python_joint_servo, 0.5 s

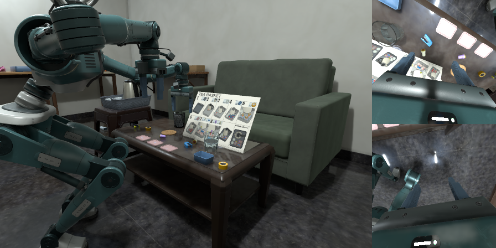R joints 92 63 -82 126 -84 97 25, 359 -239 722, 1 0 -100, 63 -78 0, 70. L joints 65 15 -64 75 61 -101 99, 527 72 603, 0 1 -100, -73 69 1, 92. Torso joints 107. Base. Camera 322 -985 817, 20 94 -26, 98 -21 -1
right.servo_j([1.601, 1.100, -1.430, 2.204, -1.465, 1.696, 0.428])
right.gripper.move(0.070)
left.servo_j([1.140, 0.263, -1.116, 1.314, 1.065, -1.769, 1.720])
left.gripper.move(0.092)
torso.move(0.107)
base.move(0.000, 0.000, 0.000)

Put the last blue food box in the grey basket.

left.servo_j([1.150, 0.213, -1.117, 1.240, 1.057, -1.749, 1.702])
